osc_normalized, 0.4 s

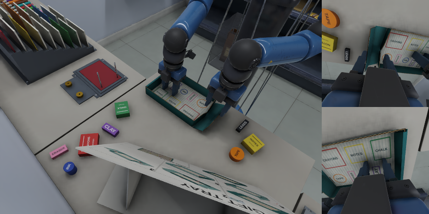R 367 -144 814, 0 0 -100, -7 -100 0, 40. L 379 53 873, 0 -6 -100, -6 -100 6, 50. Base. Camera 818 134 1384, -50 -35 -79, -62 79 4

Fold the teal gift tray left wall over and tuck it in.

[0.000, 0.000, 0.000, 0.000, 0.000, 0.000, 0.15, -0.005, -0.100, 0.061, -0.002, 0.009, 0.003, -0.06, 0.000, 0.000, 0.000]
